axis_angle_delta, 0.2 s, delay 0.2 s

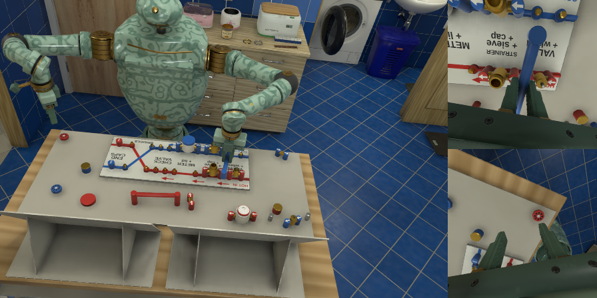R 420 -348 173, 0 0 -100, -81 -58 0, 54. L 489 303 114, 0 1 -100, 12 99 1, 14. Base. Camera 1434 226 1045, -73 5 -68, -4 99 11

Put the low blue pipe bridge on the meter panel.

left position: -1.5 -11.4 0.7; rotation: -0.04 0.00 -1.00 8.3; gripper: 0.0
base: 0.0 0.0 0.0
